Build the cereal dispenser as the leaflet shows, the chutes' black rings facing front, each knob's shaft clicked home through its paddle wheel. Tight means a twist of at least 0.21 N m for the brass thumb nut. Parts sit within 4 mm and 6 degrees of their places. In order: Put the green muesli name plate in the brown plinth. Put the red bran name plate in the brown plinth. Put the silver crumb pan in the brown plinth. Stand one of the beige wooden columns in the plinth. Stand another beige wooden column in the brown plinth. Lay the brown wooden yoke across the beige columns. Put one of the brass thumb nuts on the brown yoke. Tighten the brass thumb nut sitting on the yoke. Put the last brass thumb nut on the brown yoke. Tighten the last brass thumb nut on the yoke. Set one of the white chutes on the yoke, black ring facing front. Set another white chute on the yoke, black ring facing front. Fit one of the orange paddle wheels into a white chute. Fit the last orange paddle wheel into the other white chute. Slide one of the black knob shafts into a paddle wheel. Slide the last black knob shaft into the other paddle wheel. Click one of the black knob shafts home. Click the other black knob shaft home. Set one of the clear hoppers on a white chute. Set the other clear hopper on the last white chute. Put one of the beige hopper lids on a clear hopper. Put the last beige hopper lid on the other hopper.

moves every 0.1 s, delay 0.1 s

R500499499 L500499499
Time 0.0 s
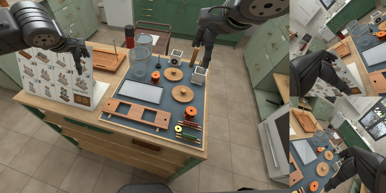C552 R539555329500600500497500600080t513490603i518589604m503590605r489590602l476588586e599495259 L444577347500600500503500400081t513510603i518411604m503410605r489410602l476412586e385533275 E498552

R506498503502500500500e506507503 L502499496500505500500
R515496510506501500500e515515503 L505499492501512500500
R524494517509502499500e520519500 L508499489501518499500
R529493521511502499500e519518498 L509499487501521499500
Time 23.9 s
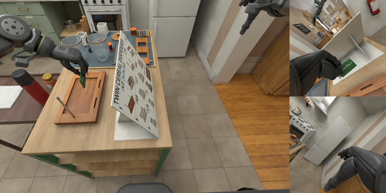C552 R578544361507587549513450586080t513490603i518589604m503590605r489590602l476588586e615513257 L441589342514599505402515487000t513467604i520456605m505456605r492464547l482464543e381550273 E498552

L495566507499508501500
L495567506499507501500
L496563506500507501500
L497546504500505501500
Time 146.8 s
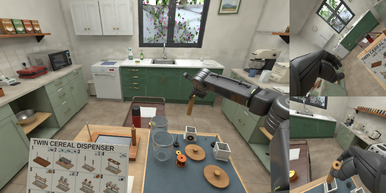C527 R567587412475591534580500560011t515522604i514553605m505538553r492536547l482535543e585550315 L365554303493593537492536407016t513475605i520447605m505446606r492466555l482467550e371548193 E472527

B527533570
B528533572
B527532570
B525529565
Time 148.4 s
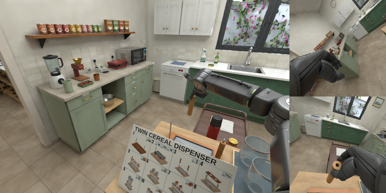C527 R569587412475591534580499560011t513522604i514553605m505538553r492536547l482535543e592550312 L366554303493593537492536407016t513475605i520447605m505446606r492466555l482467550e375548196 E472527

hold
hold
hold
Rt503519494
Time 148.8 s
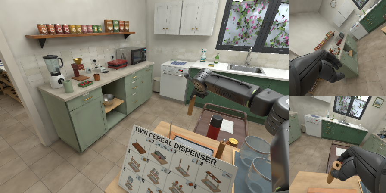C527 R568587411475591534580500560011t513522604i514553605m505538553r492536547l482535543e592550312 L366554303493593537492536407016t513475605i520447605m505446606r492466555l482467550e374548196 E472527

hold
R499499498
R486501496500495500500
R469503493499488499500
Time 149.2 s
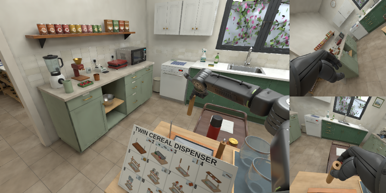C527 R568587411475591534580500560011t514522604i514553605m505538553r492536547l482535543e592550312 L366554303493593537492536407016t513475605i520447605m505446606r492466555l482467550e375548196 E472527

R454504491499483498500
R446505490499480498500
R444506490498479498500
R444506489498479499500e487497509
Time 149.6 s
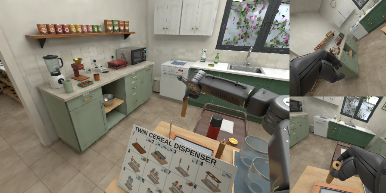C527 R554588409471592528568499574011t514522604i514553605m505538553r492536547l482535543e590550314 L366554303493593537492536407016t513475605i520447605m505446606r492466555l482467550e375548196 E472527

R457504491499483499500e489496507
R475502494
hold
hold
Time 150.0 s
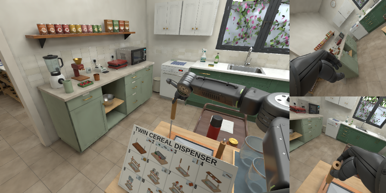C527 R541590407468592522554499584011t515522604i514553605m505538553r492536547l482535543e587549315 L366554303493593537492536407016t513475605i520447605m505446606r492466555l482467550e375548196 E472527

hold
hold
hold
hold
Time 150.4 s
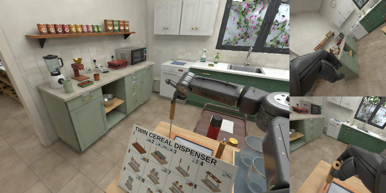C527 R541590407468592521554499584011t515522604i514553605m505538553r492536547l482535543e587549315 L366554303493593537492536407016t513475605i520447605m505446606r492466555l482467550e375548196 E472527

R501500498
R501502498
R501505498
R501506498
R500507498
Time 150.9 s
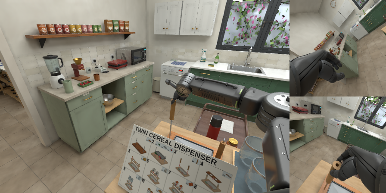C527 R541591407468592521554499584011t515522604i514553605m505538553r492536547l482535543e587549315 L366554303493593537492536407016t513475605i520447605m505446606r492466555l482467550e375548196 E472527

R501507498499500501500
R501506500498500501500
R502505502497500502500
R503505503497500502500
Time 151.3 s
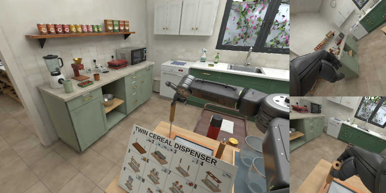C527 R541593407467592520554501584011t515522604i514553605m505538553r492536547l482535543e587550316 L366554303493593537492536407016t513475605i520447605m505446606r492466555l482467550e375548196 E472527

R503505503497500502500
R504505504497500502500
R504505503497500502500
R503505502
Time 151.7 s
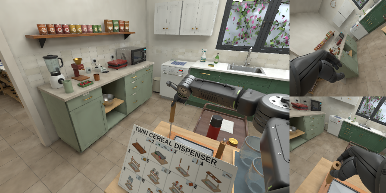C527 R542595408465592516554505584011t515522604i514553605m505538553r492536547l482535543e586551316 L366554303493593537492536407016t513475605i520447605m505446606r492466555l482467550e375548196 E472527

R501505500
R500505498501500499500
R498505495503500498500
R498504493504500498500
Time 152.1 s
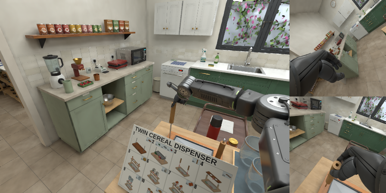C527 R542597408465592517554505584011t515522604i514553605m505538553r492536547l482535543e586551317 L366554303493593537492536407016t513475605i520447605m505446606r492466555l482467550e375548196 E472527

R497504493504500498500
R497503493504500498500
R498503494
R498502496
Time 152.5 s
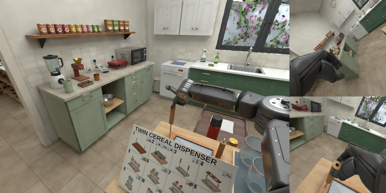C527 R541599407467592520554500584011t515522604i514553605m505538553r492536547l482535543e587552316 L366554303493593537492536407016t513475605i520447605m505446606r492466555l482467550e375548196 E472527

hold
hold
hold
R501514498t500519494
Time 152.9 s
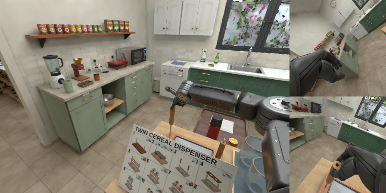C527 R541599406468592521554500584011t515522604i514553605m505538553r492536547l482535543e588552316 L366554303493593537492536407016t513475605i520447605m505446606r492466555l482467550e375548196 E472527

R501529498
R501541499e494509505
R500546499
R500548499
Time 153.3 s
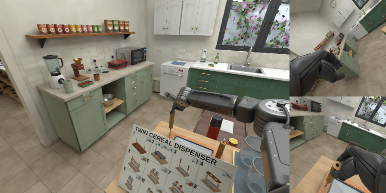C527 R541610407468592521554500584011t513522604i514554605m505538553r492536547l482535543e586555317 L366554303493593537492536407016t513475605i520447605m505446606r492466555l482467550e375548196 E472527

R501548498
R501546498
R501542498
R501534499
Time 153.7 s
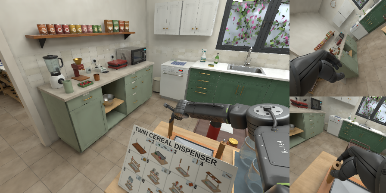C527 R541625406468592521554500584011t513522604i514554605m505538553r492536547l482535543e584560319 L366554303493593537492536407016t513475605i520447605m505446606r492466555l482467550e375548196 E472527

R500525498
R500515498
hold
Rt503519494
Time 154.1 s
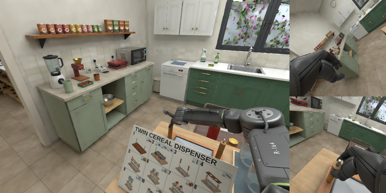C527 R541632406468592521554500584011t513522604i514554605m505538553r492536547l482535543e583563319 L366554303493593537492536407016t513475605i520447605m505446606r492466555l482467550e375548196 E472527

hold
hold
hold
R500499499t501515496i501485495
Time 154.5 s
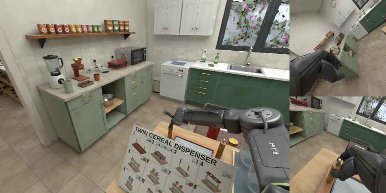C527 R541632406468592521554500584011t514522604i514554605m505538553r492536547l482535543e582563319 L366554303493593537492536407016t513475605i520447605m505446606r492466555l482467550e375548196 E472527

Rt500505499i500495499
Rt500499500i500501500
Rt500499500i501501500
Rt500498500i501501500
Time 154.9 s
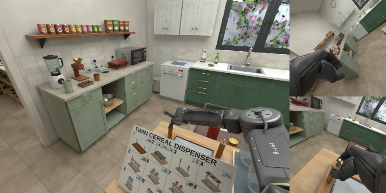C527 R541632406468592521554500584014t514520604i514556606m505538553r492536547l482535543e582563320 L366554303493593537492536407016t513475605i520447605m505446606r492466555l482467550e375548196 E472527

Rt500498500i500502500
Rt500495500i500506500m500499502r500499501l500500501
Rt499496500i499506500m500499505r500498503l500500502
Rt499498500m500498506r500499505l501498504
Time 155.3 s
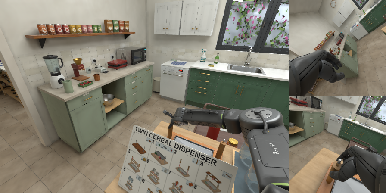C527 R541632406468592521554500584020t514516604i514561606m505537555r492535548l481535544e582563319 L366554303493593537492536407016t513475605i520447605m505446606r492466555l482467550e375548196 E472527

Rm500499506l500499503
Rt499500500m500500505r500500502l500499504
Rr500500502l500499503
hold
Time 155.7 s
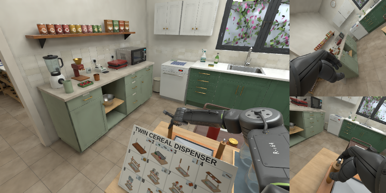C527 R541632406468592521554500584021t513516604i513562606m505537562r492534553l482533549e582563319 L366554303493593537492536407016t513475605i520447605m505446606r492466555l482467550e375548196 E472527

Rr500500502
Rr500500502l501500501
hold
hold
Rr500500501
hold
R501500499
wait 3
R504488497e504492499
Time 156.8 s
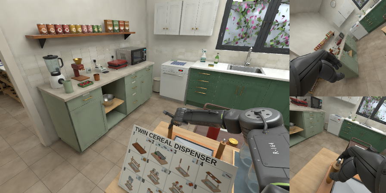C527 R541632406468592521554500584021t513516604i513563606m505537562r492534556l482533550e582563319 L366554303493593537492536407016t513475605i520447605m505446606r492466555l482467550e375548196 E472527

R508476494
R510465491501499499500
R508459488501498499500
R501453485502495497500
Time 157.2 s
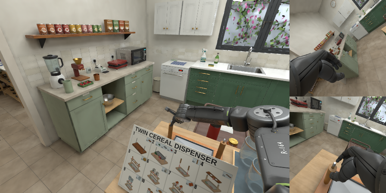C527 R543623404468592521553499585021t513516604i513563606m505537562r492534556l482533550e587559316 L366554303493593537492536407016t513475605i520447605m505446606r492466555l482467550e375548196 E472527

R492451481503492496500
R484461476504488495500
R478474470505484493500
R475487467506482492500
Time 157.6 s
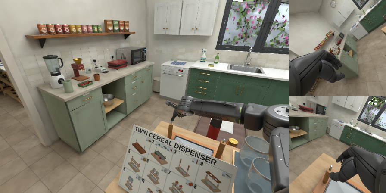C527 R539611398471593521543493590021t513516604i513563606m505537562r492534556l482533550e593556312 L366554303493593537492536407016t513475605i520447605m505446606r492466555l482467550e375548196 E472527

R475493467506482493500
R483498476504487495500e505497495
R490499486e502497498
R496499494501497499500
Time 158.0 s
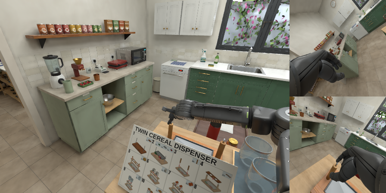C527 R533609390474594522528485595021t513516604i513563606m505537562r492534556l482533550e596556310 L366554303493593537492536407016t513475605i520447605m505446606r492466555l482467550e375548196 E472527

hold
hold
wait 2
Rt500497501i500504500m500500504
Rt500490501i502513501m499504519
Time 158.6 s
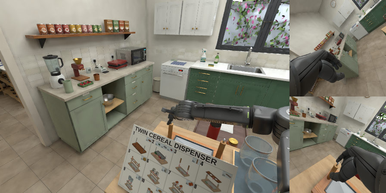C527 R533609390474594522527485595022t513515605i513563606m505537563r492534556l482533550e596556310 L366554303493593537492536407016t513475605i520447605m505446606r492466555l482467550e375548196 E472527

Rt500481500i504521500m499520535
Rt500478498i505520498m500546536
Rt500484498i505513497m501546522
Rm501530505
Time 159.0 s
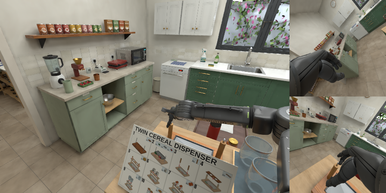C527 R533609390474594522527485595076t512492604i518585605m505576605r492534556l482533550e596556310 L366554303493593537492536407016t513475605i520447605m505446606r492466555l482467550e375548196 E472527

Rm501513500
hold
Rm500503500
B498501494
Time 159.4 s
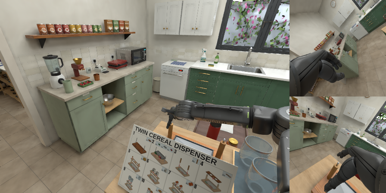C527 R533609390474594522527485595080t512490603i520586605m505589605r492534556l482533550e596556310 L366554303493593537492536407016t513475605i520447605m505446606r492466555l482467550e375548196 E472527

B495503484
B492506472
B490509462
B487511452
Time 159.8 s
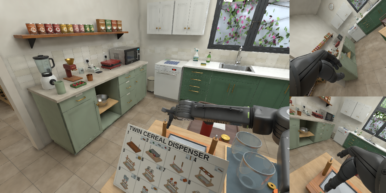C527 R533609389474594522527485595080t512490603i520586605m505590605r492534556l482533550e596556309 L366554302493593537492536407016t513475605i520447605m505446606r492466555l482467550e375548195 E472527

R500499498 B484513443
B483514436
B482516431
B480517427
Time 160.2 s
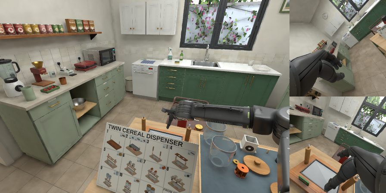C527 R533609389474594522527485595080t512490603i520586605m505590605r492534556l482533550e596556309 L366554303493593537492536407016t513475605i520447605m505446606r492466555l482467550e375548196 E472527

B479517424
B479517423
B480518424
B481517427
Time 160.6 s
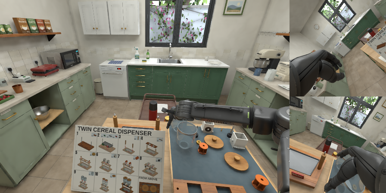C527 R533609390473594522527485595080t512490603i520586605m505590605r492534556l482533550e595556310 L366554303493593537492536407016t513475605i520447605m505446606r492466555l482467550e374548196 E472527

B482515431
B483514438
B485513445
B487510454
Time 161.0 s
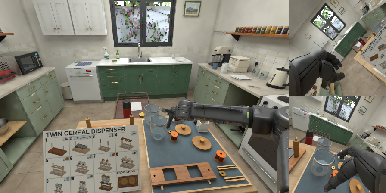C527 R533609390474594522527485595080t512490603i520586605m505590605r492534556l482533550e595556310 L366554303493593537492536407016t513475605i520447605m505446606r492466555l482467550e374548196 E472527

B490507464
B493505475
B496503486
hold
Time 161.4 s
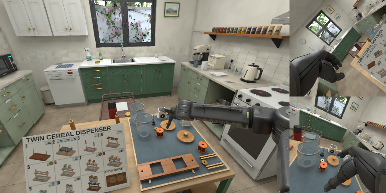C527 R532609390474594522527485595080t512490603i520586605m505590605r492534556l482533550e595556310 L366554303493593537492536407016t513475605i520447605m505446606r492466555l482467550e374548197 E472527

hold
hold
hold
hold
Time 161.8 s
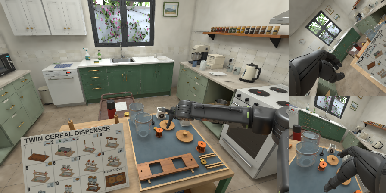C527 R533609390474594522527485595080t512490603i520586605m505590605r492534556l482533550e596556309 L366554303493593537492536407016t513475605i520447605m505446606r492466555l482467550e375548196 E472527

R501499498501493499500t500502501i500501500m500498501
R500499499501485497500t500511503i500496501m500494501r500500499l500500499
R500499500502479496500t500504501i500499500m500497500r499500500l499500500
R501499500502477495500t500498499i500503499m500500499l499500500
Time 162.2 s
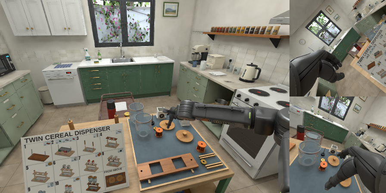C527 R533609390473594519515484598075t513496605i520583606m505586606r492534555l482533550e597556309 L366554303493593537492536407016t513475605i520447605m505446606r492466555l482467550e375548196 E472527

R501499500502476495500i500504499l500500501
R501499499501476496500l501500500
R501499499501476496500m500501500r501500500
R500499499502475496500
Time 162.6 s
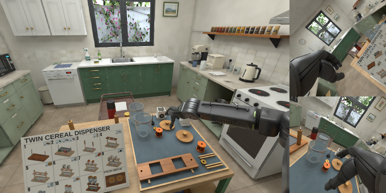C527 R533609389474596513488483598080t512491603i520587605m505587605r491534555l482533550e599556307 L366554303493593537492536407016t513475605i520447605m505446606r492466555l482467550e375548196 E472527

R500500499502475496500
R500501499503476495500
R500502497503476495500
R500504496502476495500
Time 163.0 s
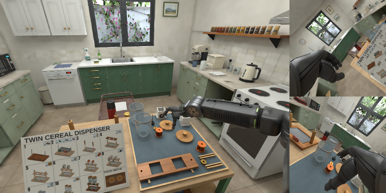C527 R533610389476597509461482590080t512491603i520587605m505588605r492534555l482533550e599556307 L366554303493593537492536407016t513475605i520447605m505446606r492466555l482467550e375548196 E472527

R500505495502476496500
R499506494502475496500
R499508492502475496500
R499510491502475495500
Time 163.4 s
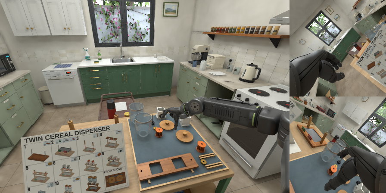C527 R532612387479598504438483577080t512491603i520587605m505588605r492534555l482533550e598558308 L366554303493593537492536407016t513475605i520447605m505446606r492466555l482467550e375548196 E472527

R499511489502475496500
R499513488502475496500
R498515486502475496500
R498517485502476496500
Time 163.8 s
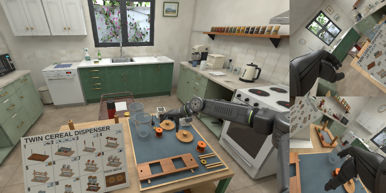C527 R532616384483599501419486557080t512491603i520587605m505588605r492534555l482533550e596560310 L366554303493593537492536407016t513475605i520447605m505446606r492466555l482467550e375548196 E472527

R498518484502476495500
R499520483502476495500
R498521482502475495500
R498523480502475495500
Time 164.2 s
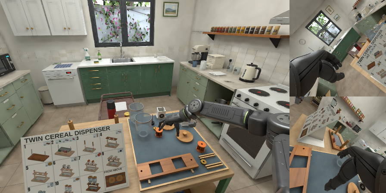C527 R532623379489599499406489533080t512491603i520587605m505588605r492534555l482533550e594562311 L366554303493593537492536407016t513475605i520447605m505446606r492466555l482467550e375548196 E472527

R498526478502476495500
R498529476501476495500e490506508
R498533472501476496500e491508507
R497538469501476496500e491509506
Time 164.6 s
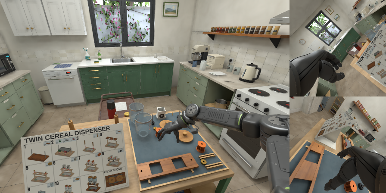C527 R531632372494600499400494506080t512491603i520587605m505588605r492534555l482533550e591564313 L366554303493593537492536407016t513475605i520447605m505446606r492466555l482467550e375548196 E472527

R497544464502476495500e493512504
R497546463501477495500e492512504
R498535471501483497500
hold
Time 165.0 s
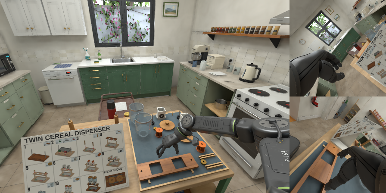C527 R530646362499600500402499482080t512491603i520587605m505588605r492534555l482533550e590568314 L366554303493593537492536407016t513475605i520447605m505446606r492466555l482467550e375548196 E472527

hold
hold
hold
hold
R501512499
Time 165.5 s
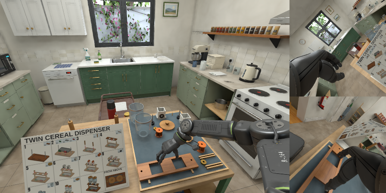C527 R530648360500600500402500478080t512491603i520587605m505588605r492534555l482533550e589569315 L366554303493593537492536407016t513475605i520447605m505446606r492466555l482467550e375548196 E472527

R502524500500499499500
R502532500
R502532500
R501527499
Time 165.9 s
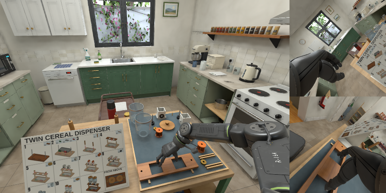C527 R530656360500600499403500477080t512491603i520587605m505588605r492534555l482533550e586573316 L366554303493593537492536407016t513475605i520447605m505446606r492466555l482467550e375548196 E472527

R501520499
R500512499
hold
hold
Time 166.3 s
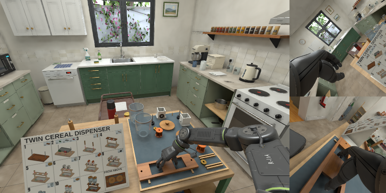C527 R530662360500600500403500477080t512491603i520587605m505588605r492534555l482533550e584576317 L366554303493593537492536407016t513475605i520447605m505446606r492466555l482467550e375548196 E472527

hold
hold
Rt500507501i500498500m500497500
Rt500509501i500495500m500494500
Rt500508501i500495500
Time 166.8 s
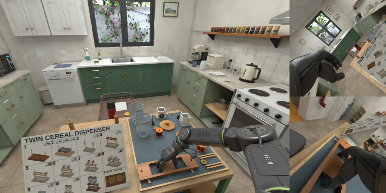C527 R530662360501600500403500477075t513497604i520584605m505585605r492534555l482533550e584576317 L366554303493593537492536407016t513475605i520447605m505446606r492466555l482467550e375548196 E472527

Rt500506500i500495500m500494500
Rt500505500i500495500m500494500
Rt500501500i500495500m500495500
Rt500499500i501500500m500499500
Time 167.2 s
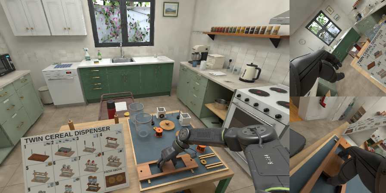C527 R530662360500600500403500477065t513501604i520578605m505579605r492534555l482533550e584576317 L366554303493593537492536407016t513475605i520447605m505446606r492466555l482467550e375548196 E472527

Rt501518500i500493501m500493500r500500499l500500499
Rt502536496i499485501m500486499r500500497l500500498
Rt503546489i498478499m500479497
Rt503543489i498477499r500500498l501500498
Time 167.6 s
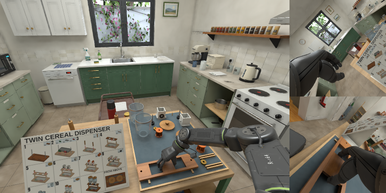C527 R530662360500600500403500477060t513505605i520578606m505578605r492534553l482533548e584576317 L366554303493593537492536407016t513475605i520447605m505446606r492466555l482467550e375548196 E472527

Rr499500498l501500498
Rr499500498
Rr500500498l500500498
hold
Rm499478496r500500498l500500498
hold
R501498499
R502487501500501500500r500501498l500501499
